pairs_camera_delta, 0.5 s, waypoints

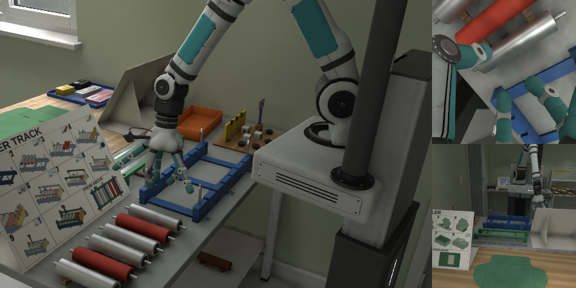R -154 97 1224, -16 96 22, 40 -14 91, 49, tips 0 -33 147, 113 -37 129, 19 26 146, -19 26 146, -113 -37 129. Base. Camera 756, 7 -90 -42

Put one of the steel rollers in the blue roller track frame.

position x=-1 y=+27 z=+13 grip=+1 thumb thumb_x=+0 thumb_y=+0 thumb_z=+0 index index_x=+0 index_y=+0 index_z=+0 middle middle_x=+0 middle_y=+1 middle_z=+1 ring ring_x=+0 ring_y=+1 ring_z=+1 little little_x=+0 little_y=+0 little_z=+0
